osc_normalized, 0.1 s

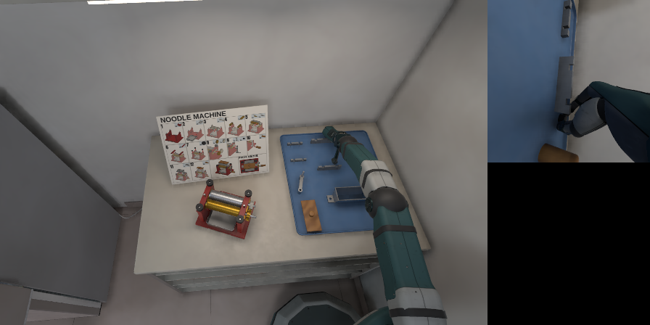R 701 -523 19, 4 -67 -74, 100 6 0, 5, tips 15 32 125, 15 61 126, 7 43 74. Base. Camera 321 265 1012, 43 -30 -85, -57 -82 0

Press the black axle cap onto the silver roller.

[0.000, 0.000, 0.000, 0.000, 0.000, 0.000, 1.00, 0.000, -0.002, -0.011, -0.001, 0.002, -0.010, 0.000, 0.000, 0.000, 0.000, 0.000, 0.000]
